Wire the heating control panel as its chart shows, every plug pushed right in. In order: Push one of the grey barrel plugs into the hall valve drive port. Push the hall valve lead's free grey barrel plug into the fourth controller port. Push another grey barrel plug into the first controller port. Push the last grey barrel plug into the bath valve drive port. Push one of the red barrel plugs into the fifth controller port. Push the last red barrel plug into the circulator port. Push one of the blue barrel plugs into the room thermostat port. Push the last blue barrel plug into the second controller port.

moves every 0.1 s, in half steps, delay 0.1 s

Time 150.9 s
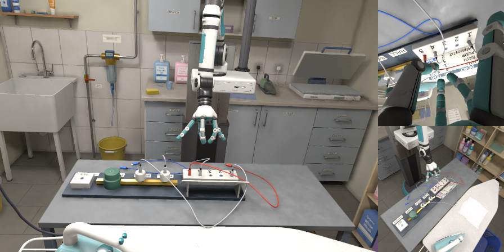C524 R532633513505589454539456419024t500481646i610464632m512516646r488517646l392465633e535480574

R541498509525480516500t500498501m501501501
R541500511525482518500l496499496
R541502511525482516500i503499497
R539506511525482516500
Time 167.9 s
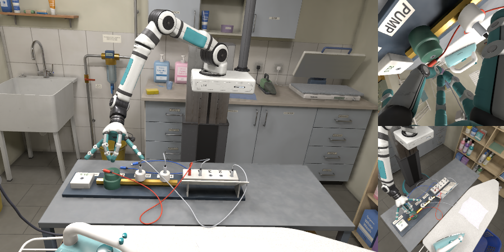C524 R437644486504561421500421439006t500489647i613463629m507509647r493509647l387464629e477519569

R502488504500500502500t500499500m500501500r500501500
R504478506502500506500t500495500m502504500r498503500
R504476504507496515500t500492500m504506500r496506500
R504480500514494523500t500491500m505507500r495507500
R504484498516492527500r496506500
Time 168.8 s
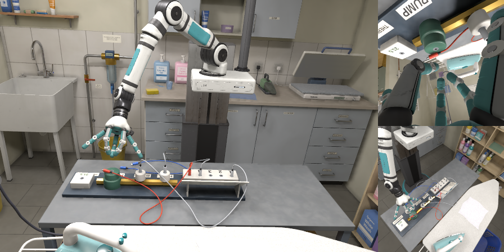C524 R437639486491573432527437428025t500479647i613463629m512517647r488517647l387464629e487508567

R504488496518488527500
R506492496520488527500
R506492494520488527500
R507494492520488525500
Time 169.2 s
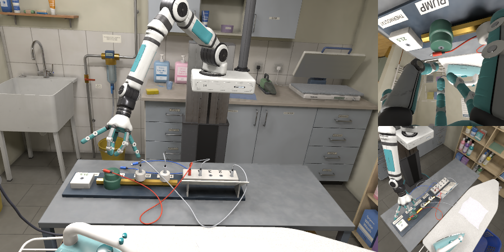C524 R438637485481579442545455423026t500479647i613463629m512517647r487517647l387464629e492505565

R506496494520486524500
R504496494522486524500
R505496492522488524500
R505496492519490521500
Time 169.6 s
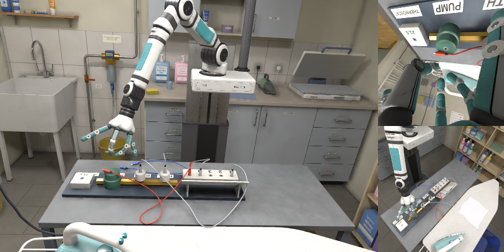C524 R438637484471584453560478423026t500479647i613463629m512517647r487517647l387464629e497504561

R504498494517490519500
R504500496519488517500
R504500496523488518500
R506500494525488520500
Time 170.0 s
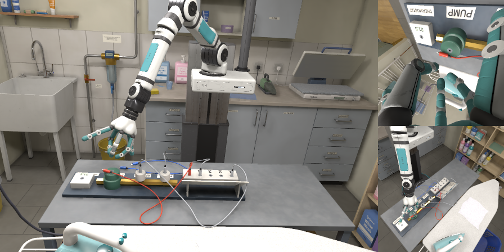C524 R438637483462584462568498427026t500479647i613463629m512517647r487517647l387464629e500505558

R507502492527488520500
R505502492527488520500
R504502494527488520500
R504504496527488518500
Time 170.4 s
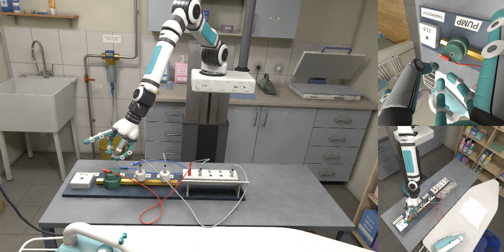C524 R439638481453584475573522436026t500479647i613463629m512517647r487517647l387464629e504508553

R504504494527488518500
R504504494529488518500
R504506494529490516500
R504506494529490516500
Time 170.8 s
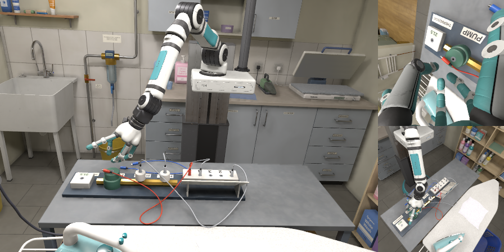C524 R440639480443581488574545450026t500479647i613463629m512517647r487517647l387464629e507513548

R504508496529490516500
R502510496531492514500
R502510496531494512500
R502510496529494512500
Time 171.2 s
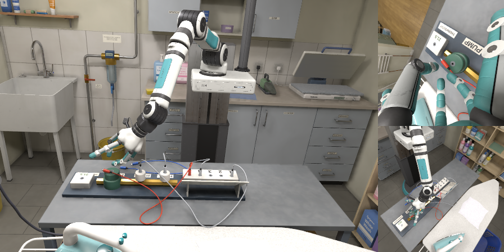C524 R440641479435576503571562467026t500479647i613463629m512517647r487517647l387464629e509522542

R502510498527494512500
R502510500524496508500
R502506500516498505500
R500504502508500503500
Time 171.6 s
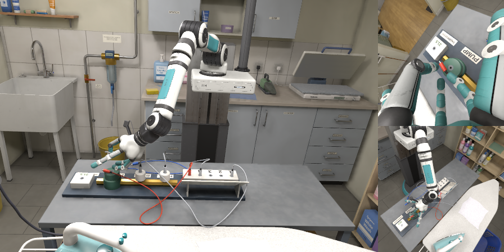C524 R440644478430570515567572483026t500479647i613463629m512517647r487517647l387464629e511530538

hold
hold
R500496502500500502500
hold
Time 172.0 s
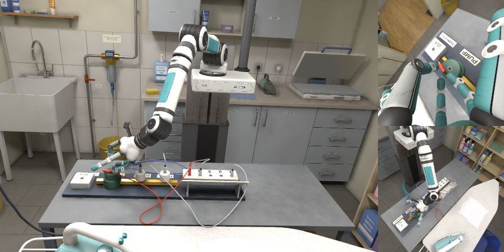C524 R440644478429569516567573485026t500479647i613463629m512517647r487517647l387464629e511531538

R502498502
R498502502500498498500
R490512499498496494500
R484520499498496494500
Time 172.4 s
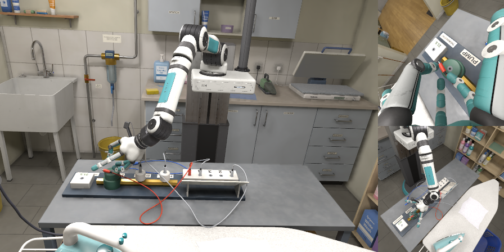C524 R440645478429569516567572485026t500479647i613463629m512517647r487517647l387464629e510531538

R486522501498498496500
R492520501
R496514504
R496508504
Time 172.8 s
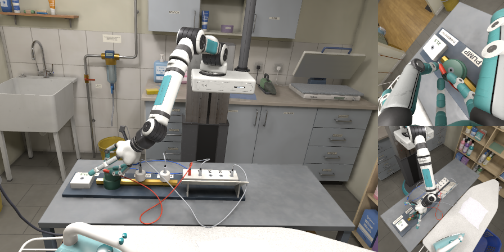C524 R437650478431571514570570486026t500479647i613463629m512517647r487517647l387464629e508535538

R496504504
R494502504
R492502503
R494504504t500503500m498497500r502498500
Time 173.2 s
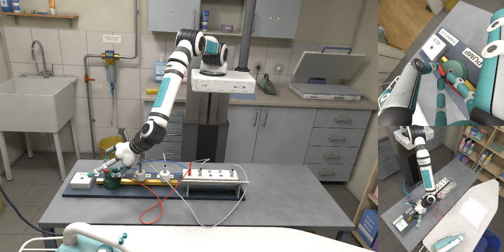C524 R436651478431571514569570486026t500479647i613463629m512517647r487517647l387464629e508536538

R502506502t500506500m496495500r504495500
R506508500t500509500m497497500r506492500
Rt500505500m497497500r504496500
R502504504t500505500m496497500r504497500
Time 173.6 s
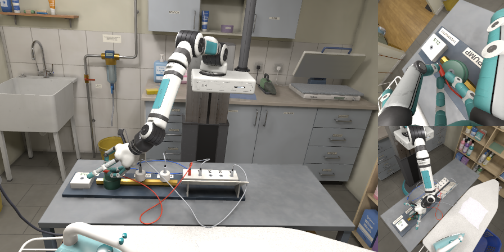C524 R436652478431571514569570486013t500486647i613463629m510511646r490511647l387464629e508537537

hold
Rt500503498i499500501m498501499r504499498l501500501
Rt500506497i495501504m496498498r506496497l505501505
R500498502t500500501i500499500m497500500r504500499l500499500
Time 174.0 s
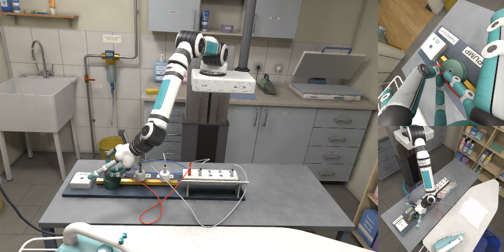C524 R436653478431571514570570486007t500490646i613463629m509509646r491508647l387464629e508537537

R500496502t500499501i501500499m496500501l499500499
R500494502r504501500
R500494502t500499500m495500500r505501500
R500494502
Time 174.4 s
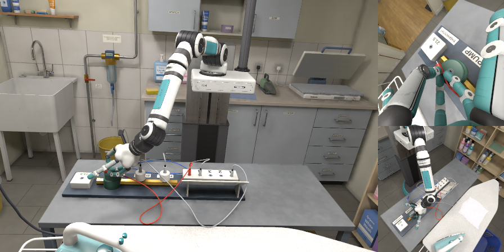C524 R436652478431571514570570486007t500490646i612464630m509509648r491509647l388464629e508537537

R500494502m494500499r506500499
R502490502m494499498r506499498
R502486502r507499497
R500484502m493498497
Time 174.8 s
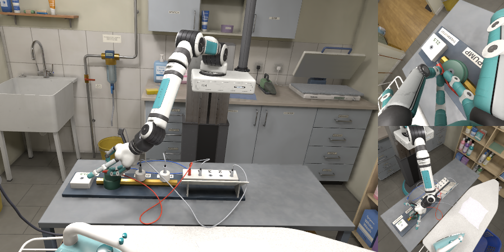C524 R436651478431571514569570486008t500490646i613464629m508510648r491510648l387464629e508536538

R500490502r508498497
Rm493498496r508499497
Rm492498496
Rm492498496r508499496
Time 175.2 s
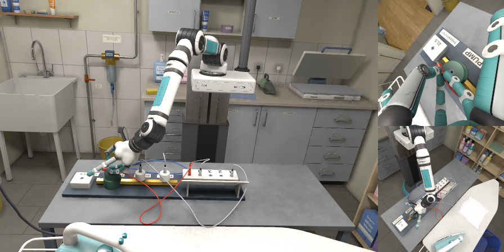C524 R436650478431571514569570486007t500490646i613464629m508509648r492509648l387464629e508535538

hold
R500490504498500500500m491498496r509499496
R500480504496500500500
R498476504486500497500m491498496
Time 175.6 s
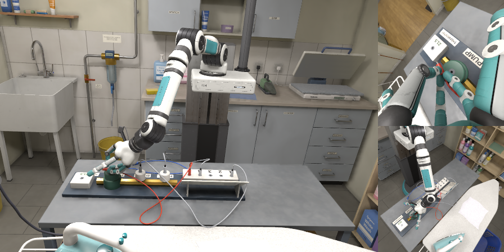C524 R436649478431571513570570485006t500490646i613464629m508509647r492509647l387464629e508533538

R498478506476500494500r510499497
R497480510471500490500m490498496
R499482510469502488500
R499484508469504486500r511498496
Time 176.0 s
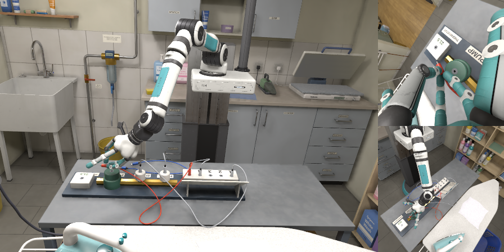C524 R435644479435576500573563473006t500490646i613464629m508509647r492509647l387464629e506522544

R499486508469504484500m489498495
R499486508469504484500
R499486508469504484500
R499488510471506482500r512499495
